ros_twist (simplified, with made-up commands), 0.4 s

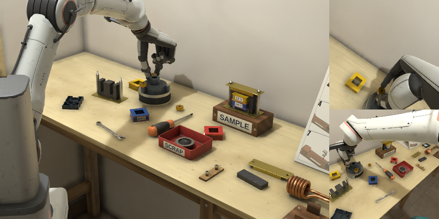R 714 -376 86, 2 1 -100, 68 -73 1, 9, tips 21 45 176, 22 88 178, 9 62 104, -14 57 93, -31 56 83. Base. Camera -1066 -262 799, 90 -8 -43, -8 -100 1

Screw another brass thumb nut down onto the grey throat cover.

twist: {linear: {x: 0.000, y: 0.000, z: -0.001}, angular: {x: 0.02, y: 0.01, z: -1.28}}
gripper: {position: 0.000}
thumb: {thumb_x: 0.001, thumb_y: 0.010, thumb_z: -0.003}
index: {index_x: 0.001, index_y: -0.008, index_z: -0.002}
middle: {middle_x: 0.000, middle_y: 0.001, middle_z: -0.011}
ring: {ring_x: 0.000, ring_y: 0.000, ring_z: -0.012}
little: {little_x: 0.001, little_y: 0.002, little_z: -0.008}
cmd_vel: {linear: {x: 0.000, y: 0.000}, angular: {z: 0.000}}
